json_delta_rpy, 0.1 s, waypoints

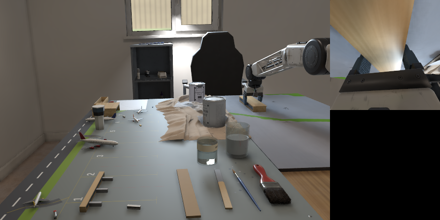R 1341 127 30, 26 0 -97, 0 100 0, 76. Camera -396 661 414, 97 -1 -23, -2 -100 -3

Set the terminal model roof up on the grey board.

{"arm": {"position": {"x": -0.1, "y": 0.8, "z": -1.0}, "rotation": {"roll": 0.1, "pitch": 0.0, "yaw": 0.0}, "grip": 1.00}}
